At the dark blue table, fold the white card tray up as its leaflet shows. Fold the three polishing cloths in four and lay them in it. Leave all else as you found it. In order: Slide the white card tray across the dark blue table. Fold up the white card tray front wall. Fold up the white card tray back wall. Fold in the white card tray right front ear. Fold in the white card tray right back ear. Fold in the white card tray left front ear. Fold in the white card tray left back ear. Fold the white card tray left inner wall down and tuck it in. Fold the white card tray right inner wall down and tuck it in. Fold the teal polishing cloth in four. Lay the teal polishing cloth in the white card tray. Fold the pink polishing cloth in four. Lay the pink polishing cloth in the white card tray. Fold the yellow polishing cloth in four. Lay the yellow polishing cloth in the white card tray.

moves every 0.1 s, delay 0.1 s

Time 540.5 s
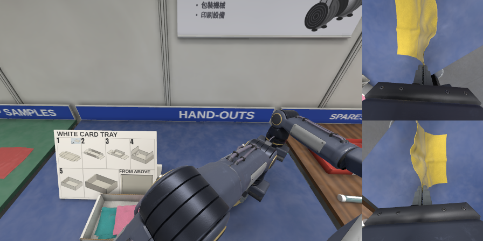C537 R583647360485598485426499568002e609578293 L552645326500600500573500432002e499556276

R505504494 L505505494
R505504494 L505504494e507504496
R505504494 L504504495
R504503494 L504503494
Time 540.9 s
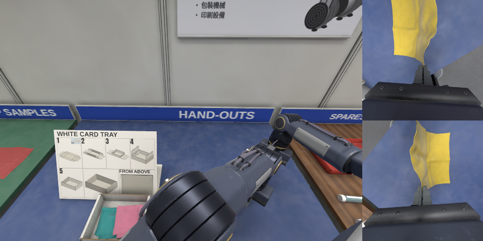C537 R586649357485598485426499568002e610578291 L555648323500600500573500432002e502558274

R504503495 L504503494
R503503495 L504503495
R503503495 L503503496
R503502496500500499500 L502503496
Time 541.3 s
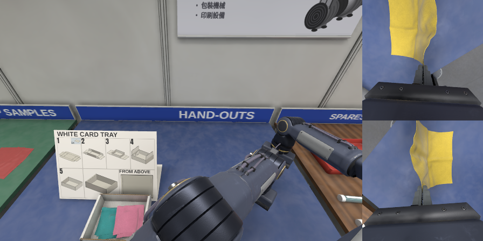C537 R588651355485598485427499568002e611578289 L557650321500600500573500432002e503559273

L501501497
hold
R499499499
hold
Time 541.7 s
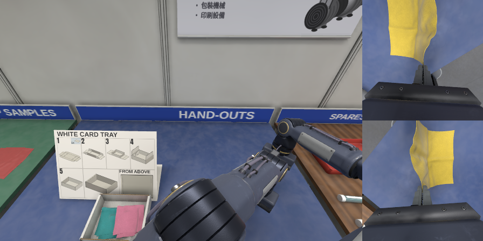C537 R589652355486598485426500568002e612578288 L558651321500600500573500432002e504559273

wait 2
R498499500 L498500501500499500500
R498499502499500499500 L497501502
R497500502 L496501502499500499500
R496500502499500498500 L495501502499500498500
R496500502499501498500 L495501502499500498500
